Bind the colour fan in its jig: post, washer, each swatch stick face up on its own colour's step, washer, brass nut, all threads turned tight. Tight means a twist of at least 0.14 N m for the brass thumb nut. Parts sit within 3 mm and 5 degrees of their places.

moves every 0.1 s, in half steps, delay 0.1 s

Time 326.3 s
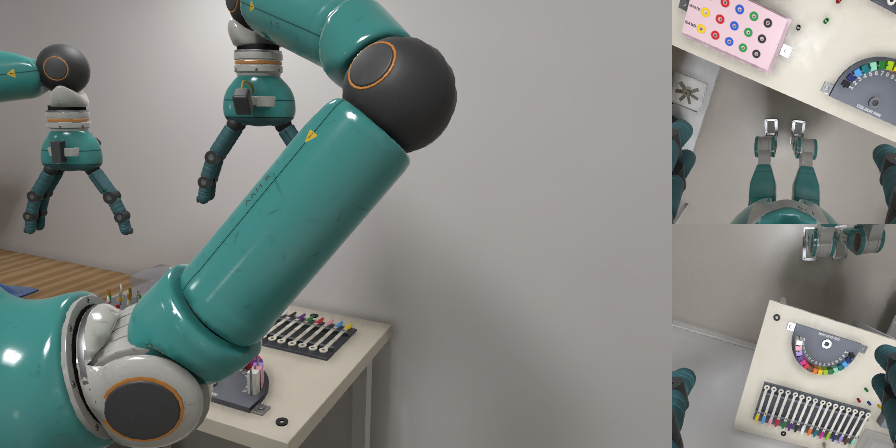C513 R476526423501600501400500508126t500425646i512574647m488574647e513496364 L400548455500600500600500492126t500575645i512426647m488426647e329503437

hold
R500496500 L500494500
R499484498e488474486 L499482498e501504511
R500468496502500499500e479452475 L501468497e502500515
R500454496e475438471 L499456498502500499500e504486511
R501446497e472434474 L499446498503500501500e507476505
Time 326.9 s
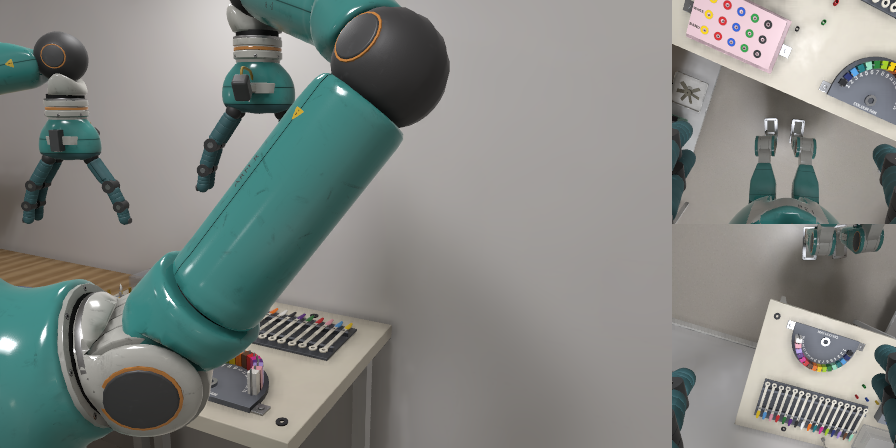C513 R476521422501600501400501508126t500425646i512574647m488574647e510491361 L400542455500600500600500491126t500575645i512426647m488426647e329503439

R501446497503500501500e473434476 L501444497e507468501
R501450497e478438478 L501450497e505466497
R501456497e481440483 L499456498e503464494
R499458498e485444485 L499456498502500499500e501460490
R499458498e491448489 L499458498e502462487
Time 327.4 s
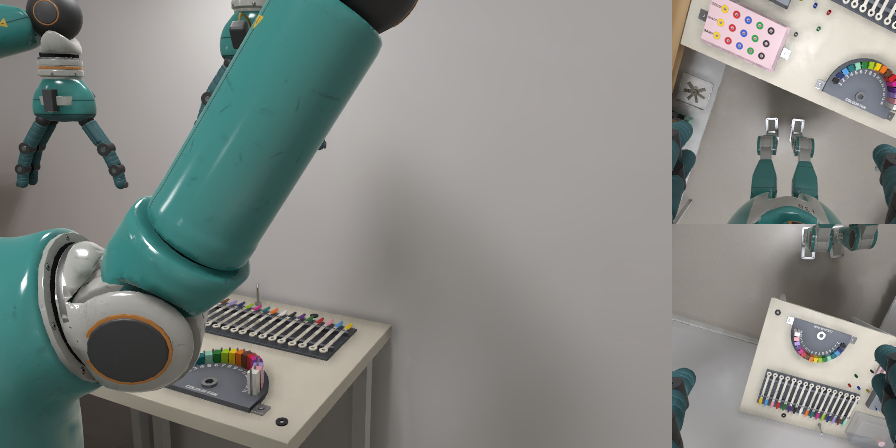C513 R476507421501600502400500508126t500425646i512574647m488574647e504474355 L400528454500600502600500492126t500575645i512426647m488426647e331494439

R499458498502500499500e494450490 L500458500e504462486
R502458499e497450490 L500458500e506462483
R502460499e496450493 L500460500e507462480
R501462502e496452497 L500462500e508462477
R500468504498500501500e497456502 L501470502e510468476
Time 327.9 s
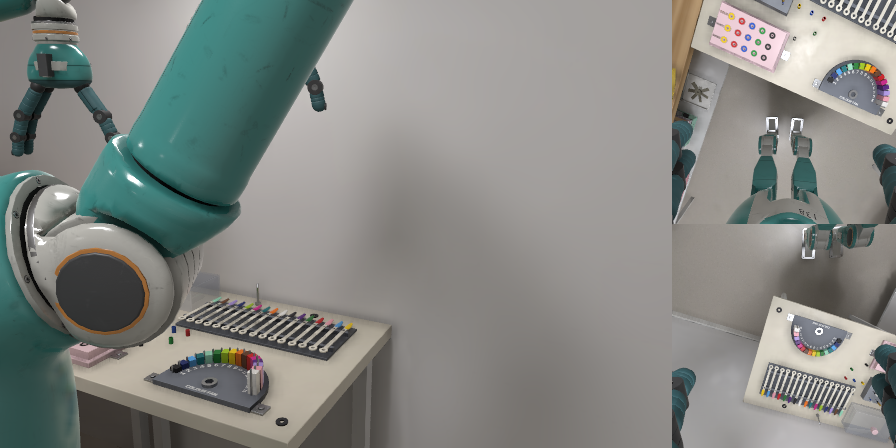C513 R476496421501600503400501508126t500425646i512574647m488574647e502460353 L400516454500600502600500491126t500575645i512426647m488426647e332483434

R500482509e495460503 L501484506498500501500e510476474
R501498511497500502500e496476509 L500502509496500500500e511496487
R500508509e500494512 L499512507496500500500e506510499
R501510506497500499500e503506510 Le502512508
hold
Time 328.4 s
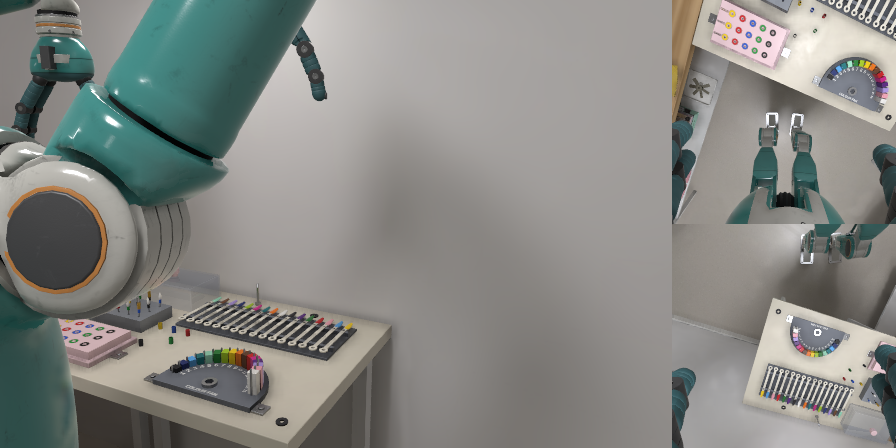C513 R476493422500600500400500508126t500425646i512574647m488574647e500452354 L400515455500600499600500491126t500575645i512426647m488426647e334480430

hold
R500494496
B504502497
B514509488
B527517477
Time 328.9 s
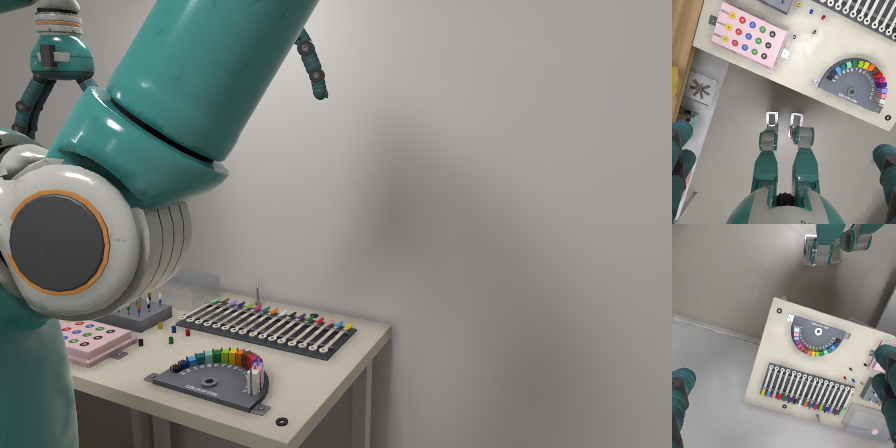C513 R476493422501600501400501508126t500425646i512574647m488574647e500452355 L400514455500600500600500491126t500575645i512426647m488426647e334480431

B539523468
L495502510 B546527462
B549528460
B546526462
B538522468
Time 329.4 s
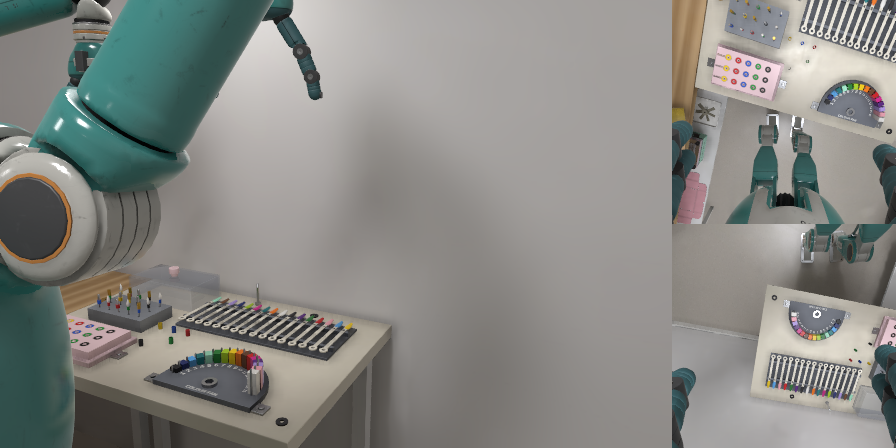C513 R474493437501600500402501521126t500425646i512574647m488574647e491452364 L403514479500600500598500478126t500575645i512426647m488426647e335480459

B526515477
B513508488
hold
hold
hold
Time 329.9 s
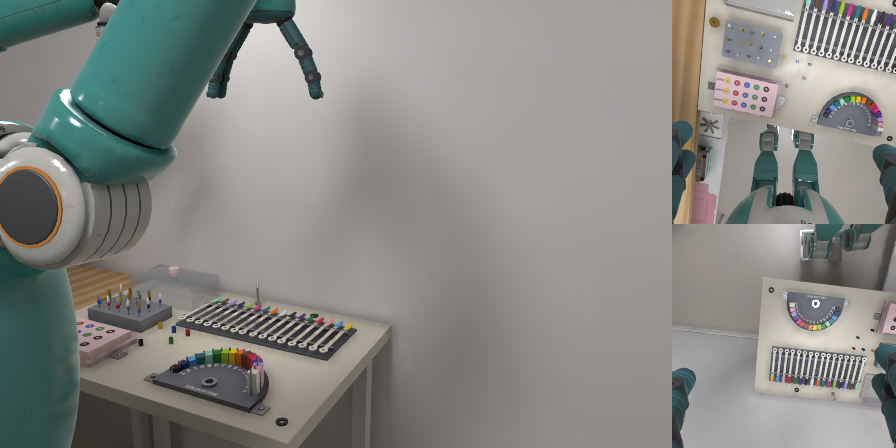C513 R475493442501600500404501527126t500425646i512574647m488574647e486452370 L407514489500600500596500472126t500575645i512426647m488426647e337480477

hold
hold
hold
hold
hold
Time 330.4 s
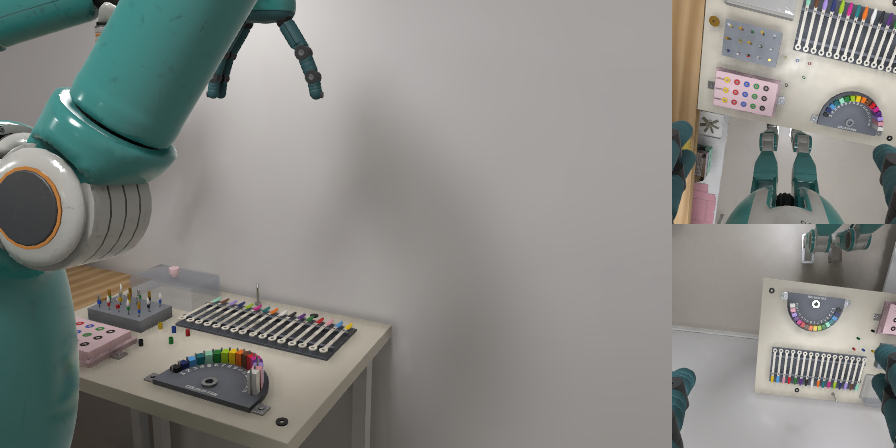C513 R475493442501600500404501527126t500425646i512574647m488574647e486452370 L406514489500600500596500472126t500575645i512426647m488426647e337480476

hold
hold
E502512
E507539
E512572
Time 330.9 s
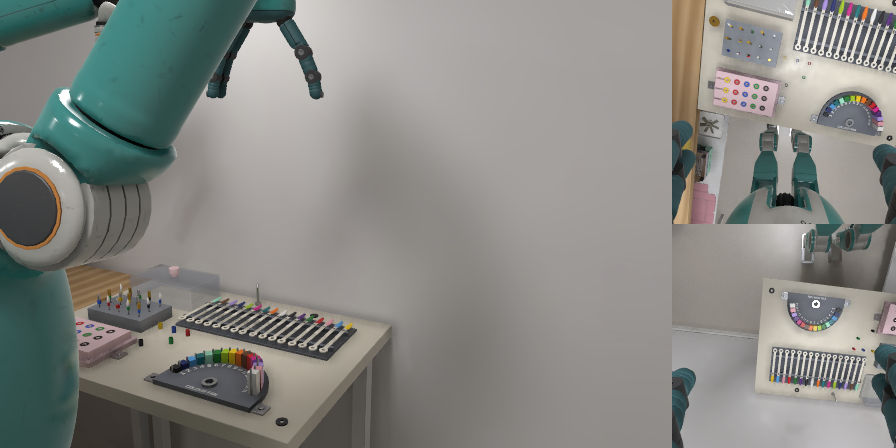C513 R475493442501600500404501527126t500425646i512574647m488574647e486452370 L406514488500600500596500472126t500575645i512426647m488426647e337480476

E517599
E518608
E516597
E511568
hold
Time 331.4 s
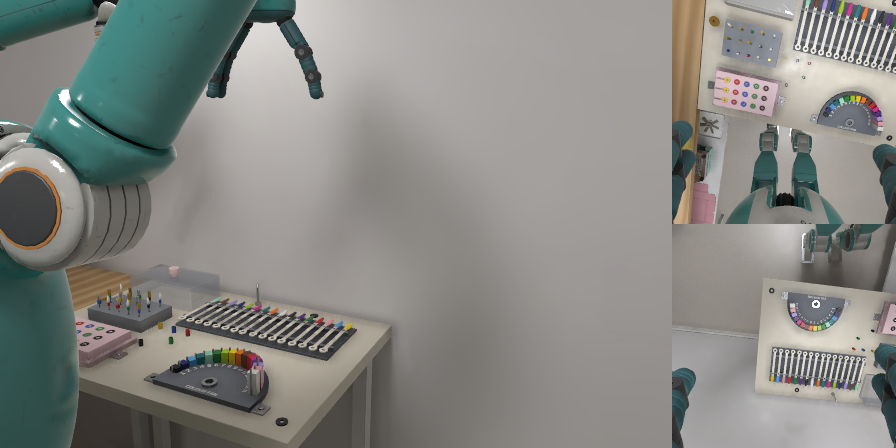C513 R475493442501600500404501527126t500425646i512574647m488574647e486452370 L407514488500600500596500472126t500575645i512426647m488426647e337480476

hold
hold
hold
hold
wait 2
B506500500
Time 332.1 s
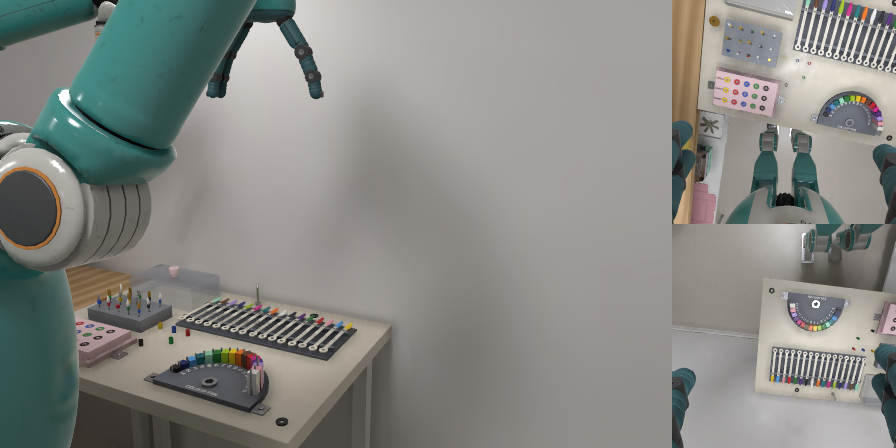C513 R475493442501600500404501527126t500425646i512574647m488574647e486452370 L407514488500600500596500472126t500575645i512426647m488426647e337480476

B517500500
B526500500
B525500500
B514500500
hold
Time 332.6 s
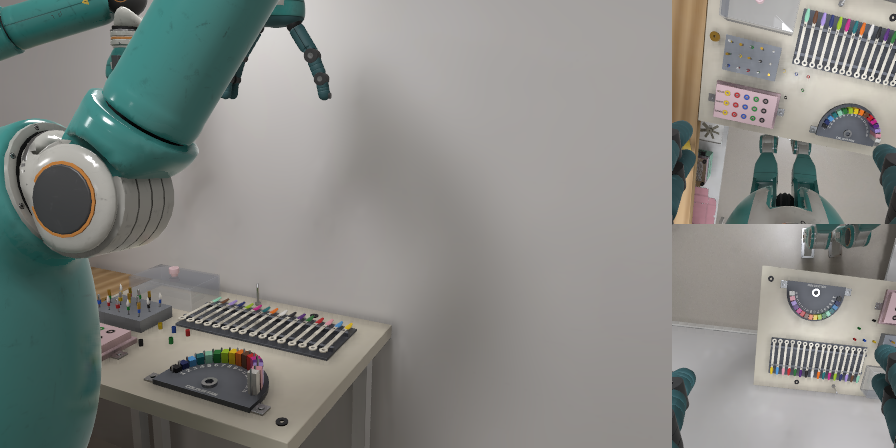C513 R478494453501600500404501527126t500425646i512574647m488574647e488452379 L410515499500600499596500472126t500575645i512426647m488426647e339480485

hold
hold
hold
hold
hold
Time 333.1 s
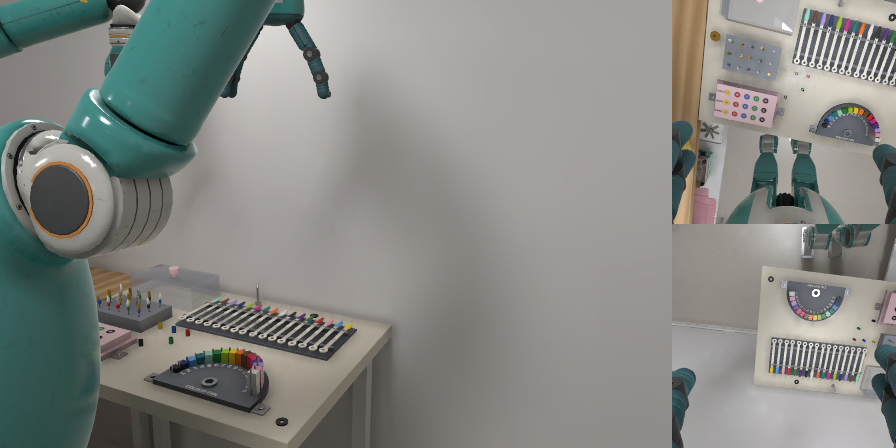C513 R477493450501600500404501527126t500425646i512574647m488574647e488452379 L409514497500600500596500472126t500575645i512426647m488426647e339480485

hold
hold
hold
hold
L500500500
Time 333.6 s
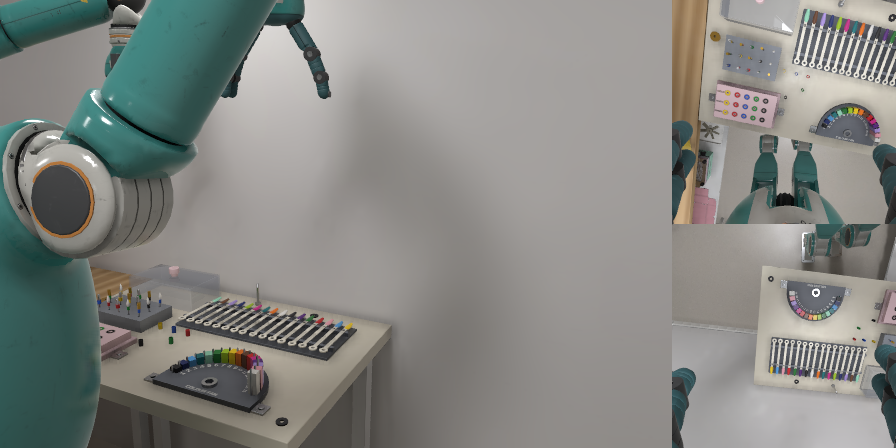C513 R477493451501600500404501527126t500425646i512574647m488574647e489452379 L409514498500600500596500472126t500575645i512426647m488426647e339480485

R498500501502498503500
R495504503505498507500e503502493
R496508508507498510500e503502491
R494512512511496512500e506504488 L501500502
R490512514514496517500e510506483
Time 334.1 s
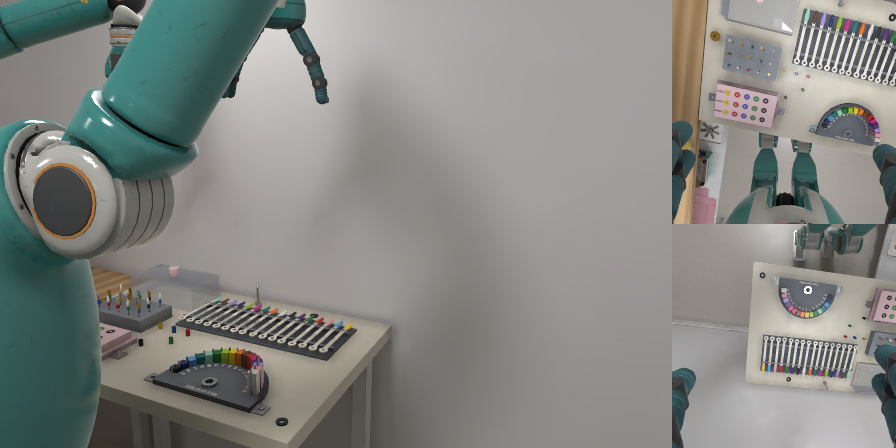C513 R476494452495600504403494525126t500425646i512574647m488574647e489453378 L409514497500600500596500472126t500575645i512426647m488426647e339480486

R490512517516496520500e513508484
R489512520517496522500e514508481
R487514523521496524500e515510480
R485512527525496526500e517514476
R487508531528498530500e520516476
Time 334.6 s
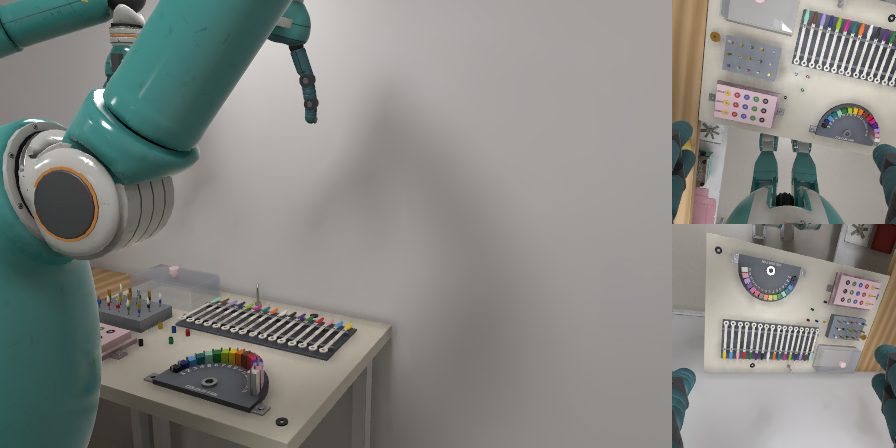C513 R473497457477596518405474519126t500425646i512574647m488574647e492455374 L409514497500600500596500472126t500575645i512426647m488426647e339479485

R488504535531502532500e522518475
R492500537534506532500e522520473
R497500538535508534500e524524474
R503496544537512533500e524526474
R512494545537518533500e525528476
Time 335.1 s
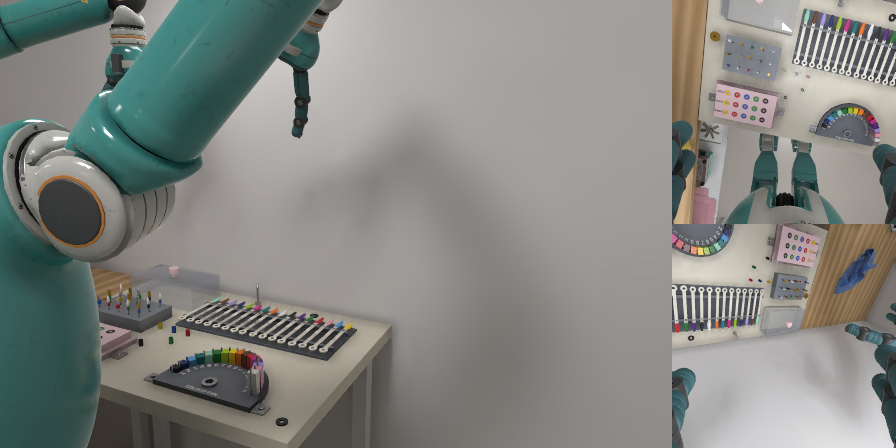C513 R470497469450573548420440507126t500425646i512574647m488574647e498460367 L409514497500600500596500472126t500575645i512426647m488426647e339480485

R523494545535524534500e527530476
R535498544534530532500e529532478
R546506542532536529500e527534479
R558520538525540526500e528536484
R567534534517544525500e528538488
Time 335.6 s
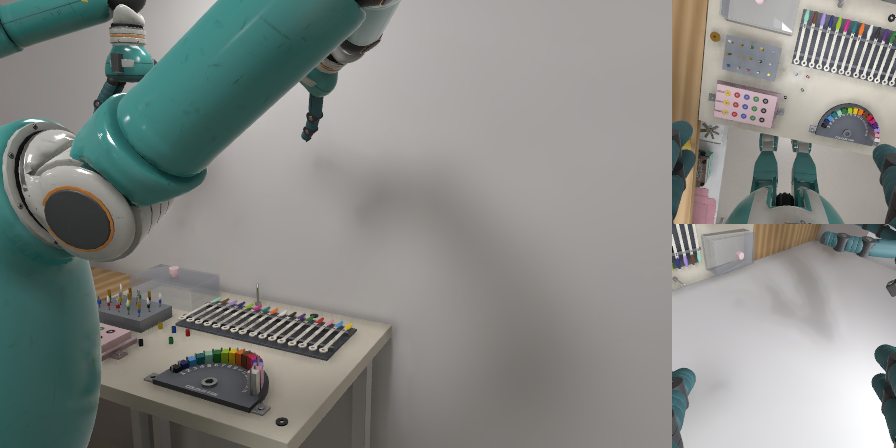C513 R478497481451537579443418503126t500425646i512574647m488574647e505468361 L409514497500600500596500472126t500575645i512426647m488426647e339479485

R571548526510548522500e526538489
R573570518504550519500e525540495
R571586507495552513500
R567600498486550507500
R557604488478544500500e526540506
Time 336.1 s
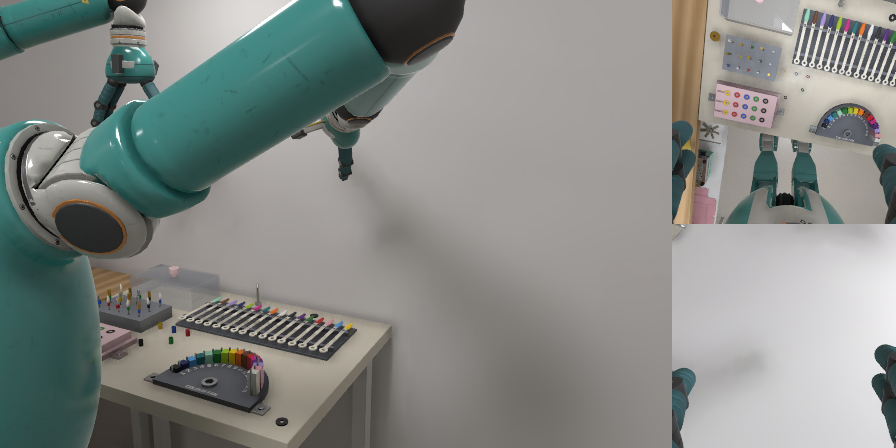C513 R498514487485528595463409521126t500425646i512574647m488574647e512478360 L409514498500600500596500472126t500575645i512426647m488426647e339480486

R549612479470538492500e527542511
R535616469461528486500e524542517
R521620459451520482500e522538521
R507610449445508480500e519532524
R492602442439496479500
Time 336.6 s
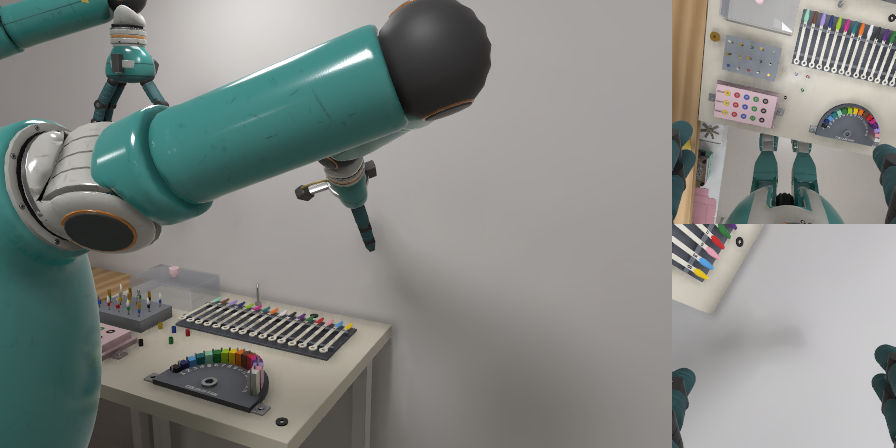C513 R508545480514558580465427559126t500425646i512574647m488574647e519489363 L409514498500600500596500472126t500575645i512426647m488426647e339480486

R482584442442486479500
R475568447444476482500
R474550452449470486500
R473536458456466489500
R473526460460464491500e507514524
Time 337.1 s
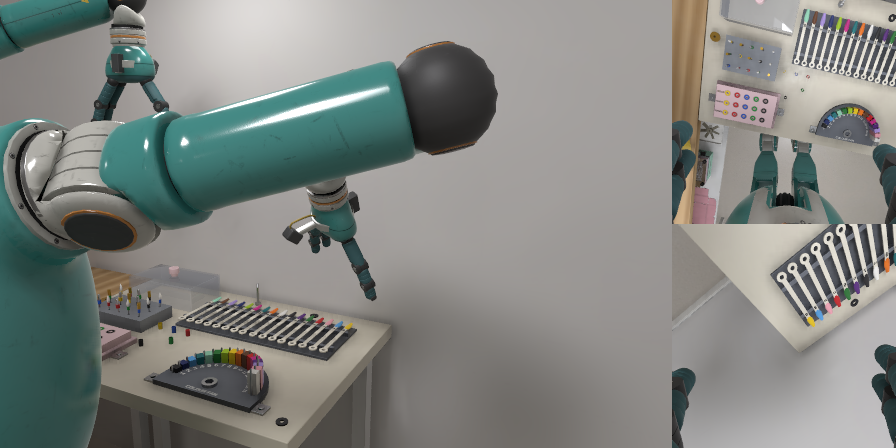C513 R503565465516587547442470576126t500425646i512574647m488574647e523497370 L409514498500600500596500472126t500575645i512426647m488426647e339480485

R472518463462464494500e505508525
R470512467467462498500e503508525
R472510470468462500500e505512521
R475506471472464502500e503514522
R476502473475468503500 L500500500
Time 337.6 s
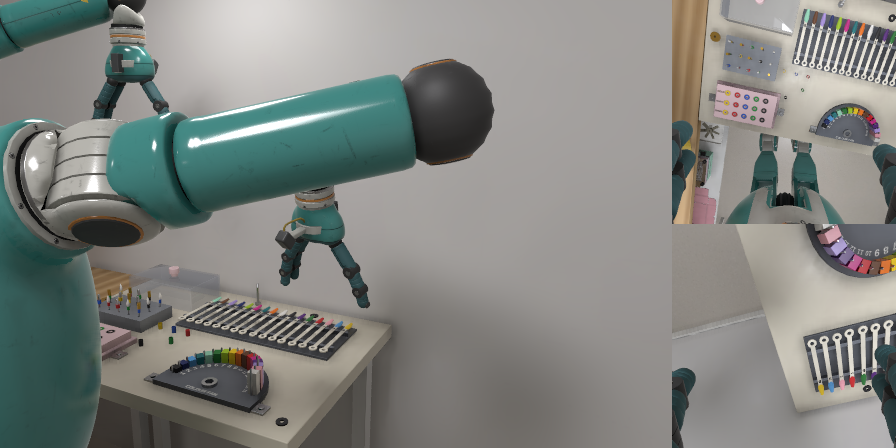C513 R495570455508597521418494557126t500425646i512574647m488574647e524500376 L409514497500600500596500472126t500575645i512426647m488426647e339480485

R476502473478470503500
R480498478481472504500
R484498480483476504500
R487498485486480505500
R489498488491484504500
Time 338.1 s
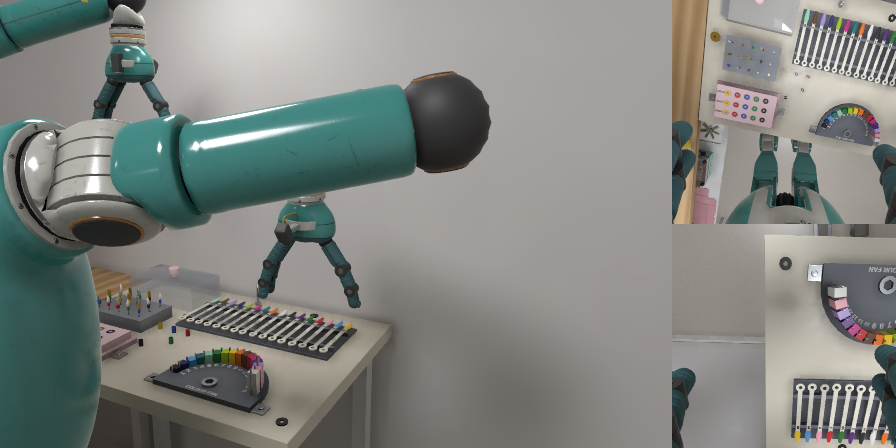C513 R490570448502600505406500534126t500425646i512574647m488574647e525502380 L409514497500600500596500472126t500575645i512426647m488426647e339480485

R492498491492488503500
R495498493
R499500498498498501500
hold
hold
hold
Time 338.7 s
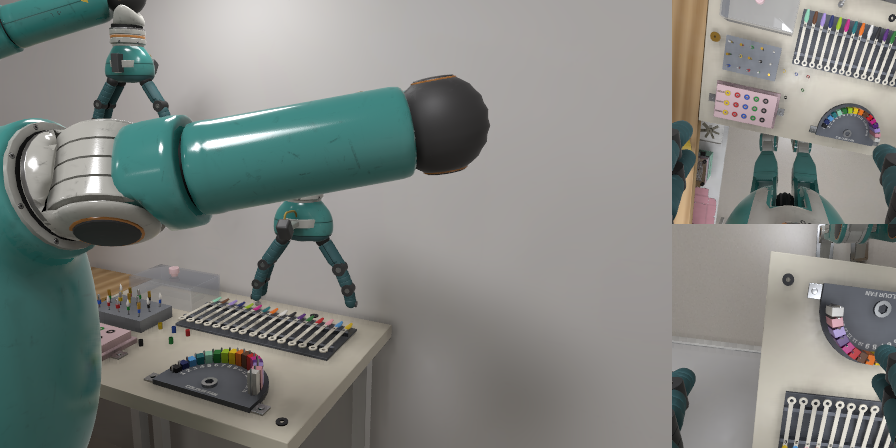C513 R488570446500600500404500527126t500425646i512574647m488574647e525503382 L409514497500600500596500472126t500575645i512426647m488426647e339480485

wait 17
R494502516t500506500i500494500m500494500 L494522492500486500500t500494500i500506500m500506500e482492498
R488506532503500501500t500512500i500488500m500488500 L486548483500470500500t500488500i500512500m500512500e467496501
R485510545504498502500t500511500i500489500m500489500 L477574477500456500500t500488500i500512500m500512500e457512508
R483510553504498502500t500509499i500490499m500490499 L472590470500444500500t500490500i500511500m500511500
R480512560504500502500t500507500i500489500m500489500 L469602465500438500500t500493500i500511500m500511500
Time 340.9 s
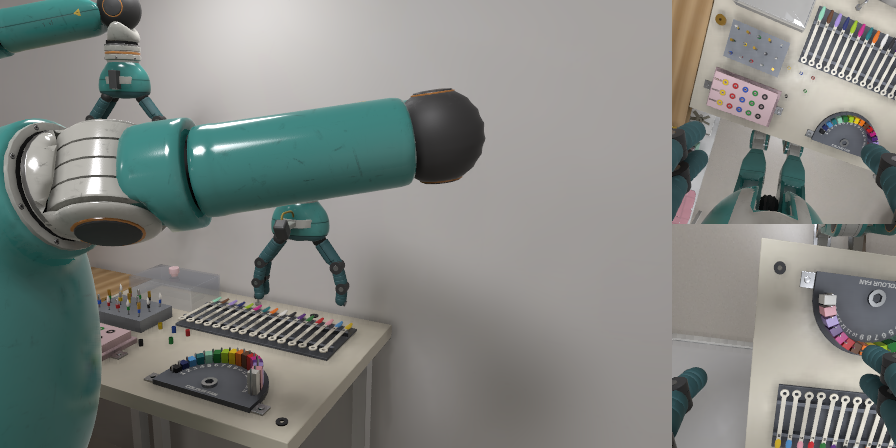C513 R486571452499600502404499527110t500436646i512563647m488563647e525507387 L406523494500600500600500492110t500564646i512437647m488437647e334480486

R478512564504500502500t500506500i500489500m500489500 L468604464500436500500t500495500i500511500m500511500
R478512564504500502500t500506500i500488500m500488500 L469604465500434500500t500495500i500511500m500511500e465540512
R480514562507500503500t500507500i500489500m500489500 L469604465500434500500t500494500i500511500m500511500
R480514562507500503500t500507500i500489500m500489500 L471606464500434500500t500492500i500511500m500511500
R478512564504500502500t500508500i500488500m500488500 L468604464500434500500t500491500i500511500m500511500
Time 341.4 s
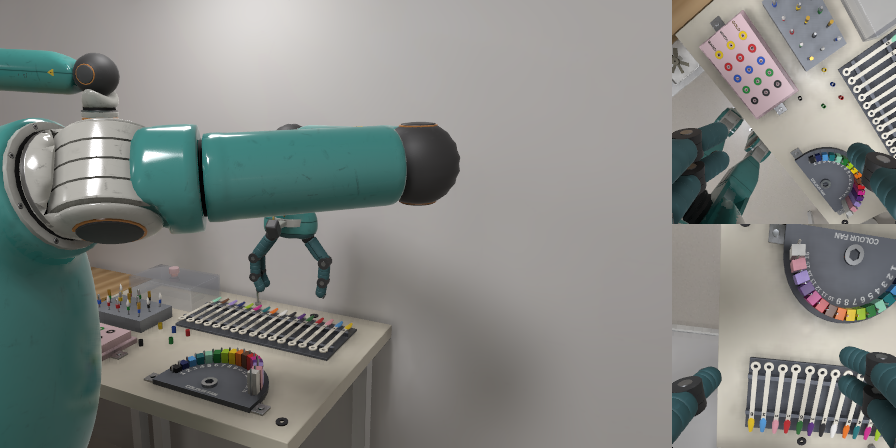C513 R480574469496600505404495526084t500446646i512547647m488547647e523515403 L398551484500600500587500549085t500555646i512453647m488453647e323489489

R478512564504500502500t500509500i500488500m500488500 L469600465500436500500t500491500i500512500m500512500
R478512564507500503500t500509500i500488500m500488500 L471594469500442500500t500491500i500512500m500512500
R480512562507500503500t500509500i500495500m500495500e478514546 L479574476500454500500t500492500i500512500m500512500
R480512562505498504500t500510500i500495500m500495500e477512547 L486550483500468500500t500492500i500511500m500511500
R480514562504498502500t500512500i500496500m500496500 L493526490500484500500t500489500i500506500m500506500
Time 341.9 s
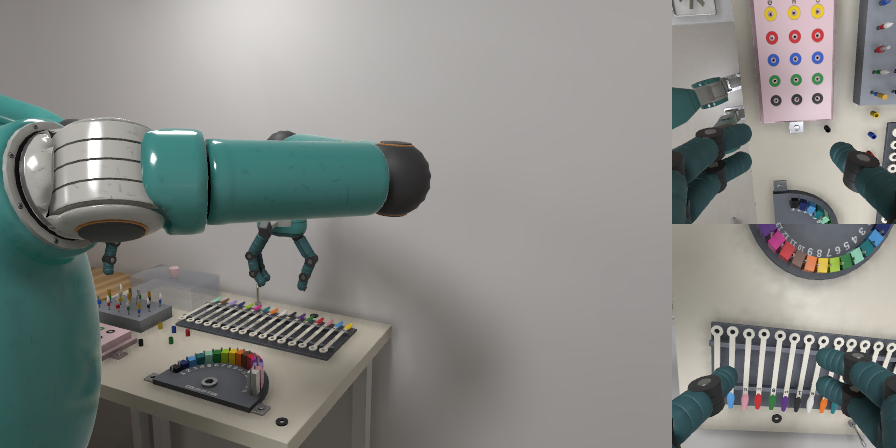C513 R474577486494599509404491526055t500458646i512531647m488531647e518521417 L390576476500600500550500587054t500542646i512470647m488470647e319500491

R478514564506500501500t500501500i500498500m500498500 Lt500488500i500504500m500504500
R478512564507500503500t500508498i500491498m500491498 Lt500487500
R480512562505500504500t500504500i500499500m500499500 Lt500493498i500507498m500507498
R480512562504500502500t500509499i500495499m500495499 Lt500496500i500501500m500501500
R478512564506500501500t500515496i500491497m500491497 Lt500498500i500499500m500499500
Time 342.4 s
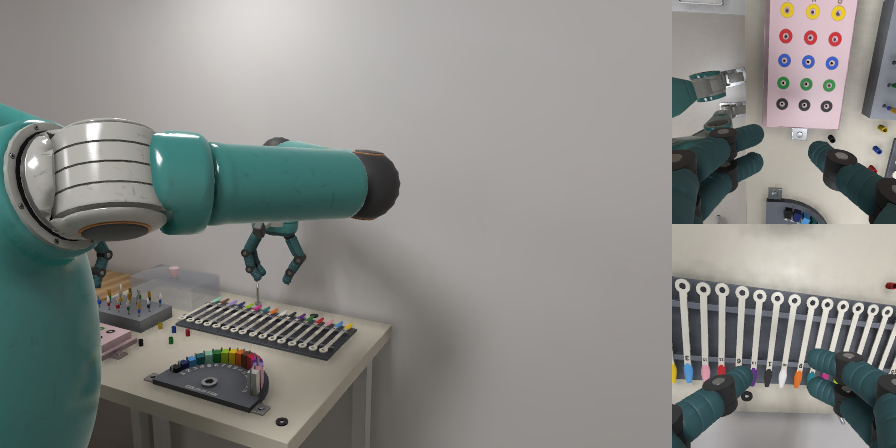C513 R469580502491599513404488525039t500468645i512525646m488525646e509526430 L389580474500600500543500590032t500527646i512477647m488477647e319501492

R478512564507500503500t500501500i500502500m500502500
R480512562507500503500t500496501i500505501m500505501
R480512562507500503500
R478512564
R478512564504500502500
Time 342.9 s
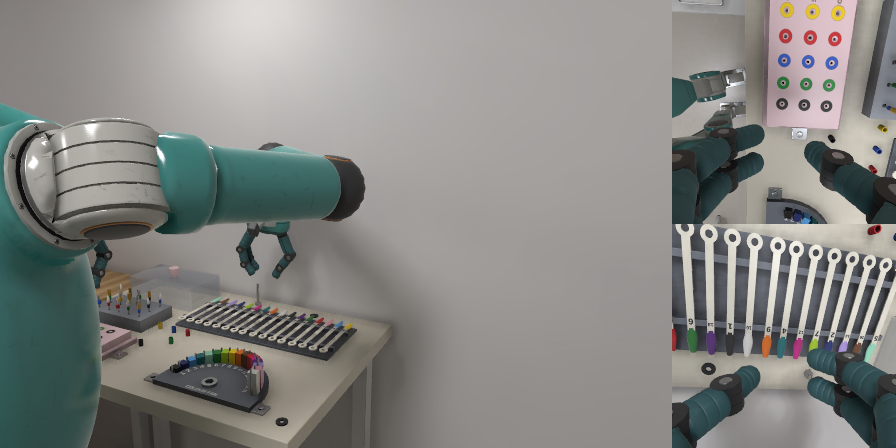C513 R464583519489598517404485524034t500474645i512525646m488525646e498529441 L389580474500600500543500590029t500524646i512478647m488478647e319501492

R479512561507500503500
R481512554
R484508547504500502500
R490512531
R494516516503500501500
